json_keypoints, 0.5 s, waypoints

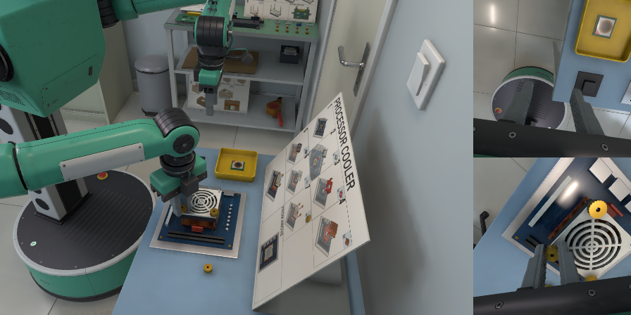R 626 -243 76, 0 -1 -100, 41 91 -1, 16. L 552 72 140, 0 -1 -100, 25 -97 1, 48. Camera 909 -685 675, -26 71 -66, 93 37 4
{"right": {"points": [626.5, -242.0, 196.2, 618.5, -259.2, 76.4, 633.3, -226.6, 76.0]}, "left": {"points": [552.3, 73.5, 259.5, 560.9, 39.0, 139.9, 543.4, 105.2, 139.1]}}

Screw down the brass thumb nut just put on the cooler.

{"right": {"points": [626.7, -242.4, 196.1, 618.8, -254.5, 76.0, 636.9, -231.9, 76.1]}, "left": {"points": [552.6, 73.4, 259.0, 561.1, 38.9, 139.3, 543.6, 105.1, 138.6]}}
